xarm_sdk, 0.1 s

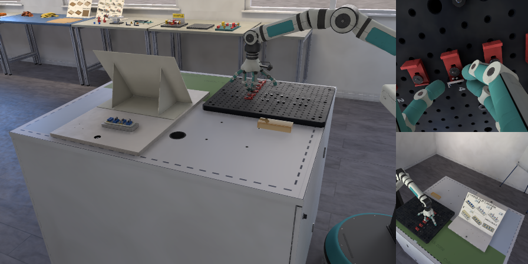R 706 -305 25, 0 0 -100, 100 6 0, 150, tips 0 -118 127, 13 -4 147, 8 11 147, -69 95 129, -29 -10 146. Base. Camera 778 1357 624, 11 -88 -45, -99 -10 -4
arm.set_servo_cartesian([706.0, -304.7, 24.8, 179.9, 0.2, 93.5])
arm.set_gripper_position(807)
arm.move_thumb(0.0, -118.4, 126.7)
arm.move_index(13.4, -4.3, 146.8)
arm.move_middle(8.0, 11.4, 147.0)
arm.move_ring(-68.7, 94.6, 129.5)
arm.move_little(-28.9, -9.7, 146.4)
base.move(0.0, 0.0, 0.0)

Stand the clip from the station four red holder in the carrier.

arm.set_servo_cartesian([705.8, -303.7, 20.7, 179.9, 0.1, 93.5])
arm.set_gripper_position(811)
arm.move_thumb(0.0, -118.5, 126.6)
arm.move_index(13.3, -4.3, 146.8)
arm.move_middle(8.0, 11.3, 147.0)
arm.move_ring(-68.8, 95.0, 128.8)
arm.move_little(-29.0, -9.9, 146.5)
base.move(0.0, -0.1, 0.0)
